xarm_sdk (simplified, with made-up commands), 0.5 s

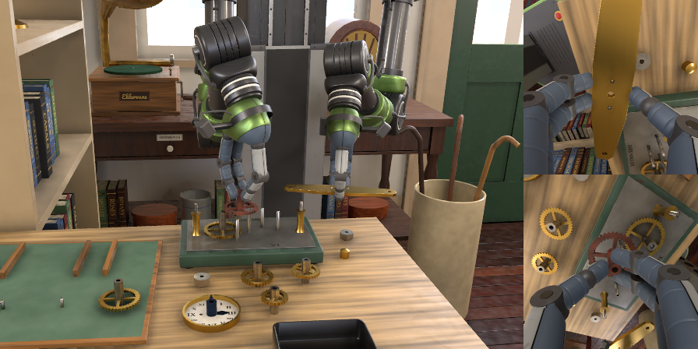R 463 -292 128, -6 -2 -100, -94 -33 6, 1, tips 0 -10 146, 12 9 146, -12 9 147. L 398 -79 88, -2 2 -100, 88 -47 -3, 32, tips 0 25 146, 12 -24 146, -12 -24 146. Base. Camera 1266 -559 441, -89 33 -32, 34 94 2
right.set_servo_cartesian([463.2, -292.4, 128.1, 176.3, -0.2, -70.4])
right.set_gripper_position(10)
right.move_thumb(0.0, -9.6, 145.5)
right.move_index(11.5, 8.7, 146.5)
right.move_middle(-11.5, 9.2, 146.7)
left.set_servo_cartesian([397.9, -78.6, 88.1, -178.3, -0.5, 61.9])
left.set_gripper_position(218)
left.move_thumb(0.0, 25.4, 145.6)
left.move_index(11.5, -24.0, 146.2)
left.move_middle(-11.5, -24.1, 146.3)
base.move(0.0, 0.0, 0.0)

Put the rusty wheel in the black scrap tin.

right.set_servo_cartesian([596.5, -290.5, 132.3, 176.5, 0.6, -70.4])
right.set_gripper_position(0)
right.move_thumb(0.0, -4.1, 143.5)
right.move_index(11.5, 4.4, 144.6)
right.move_middle(-11.5, 5.3, 145.3)
left.set_servo_cartesian([398.5, -78.6, 88.9, -178.2, -0.5, 61.9])
left.set_gripper_position(117)
left.move_thumb(0.0, 6.5, 139.6)
left.move_index(11.5, -8.5, 141.4)
left.move_middle(-11.5, -8.9, 141.9)
base.move(0.1, 0.0, 0.0)
